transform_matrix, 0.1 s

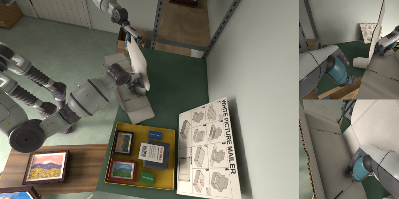R 749 -14 868, 23 -15 -96, 36 93 -6, 0, tips 11 44 152, 28 46 147, 9 57 78. L 687 277 905, 10 -57 -82, -96 16 -23, 29, tips 25 -25 153, 21 -95 155, 9 -54 93. Base. Camera 819 -556 1692, 4 51 -86, 98 14 12
right matrix: -0.905 0.361 0.225 0.749 0.334 0.931 -0.148 -0.014 -0.263 -0.059 -0.963 0.868; gripper: 0.000; thumb: 0.011 0.044 0.152; index: 0.028 0.046 0.147; middle: 0.009 0.057 0.078
left matrix: -0.260 -0.961 0.098 0.687 -0.807 0.160 -0.569 0.277 0.531 -0.227 -0.817 0.905; gripper: 0.029; thumb: 0.025 -0.025 0.153; index: 0.021 -0.095 0.155; middle: 0.009 -0.054 0.093
base: 0.000 0.000 0.000

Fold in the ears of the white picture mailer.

right matrix: -0.909 0.358 0.215 0.748 0.336 0.932 -0.133 -0.012 -0.248 -0.049 -0.968 0.853; thumb: 0.022 0.058 0.149; index: 0.027 0.052 0.150; middle: 0.009 0.056 0.079
left matrix: -0.319 -0.941 0.110 0.649 -0.788 0.199 -0.582 0.266 0.526 -0.272 -0.806 0.898; gripper: 0.033; thumb: 0.022 -0.022 0.154; index: 0.022 -0.094 0.155
base: 0.000 0.000 0.001
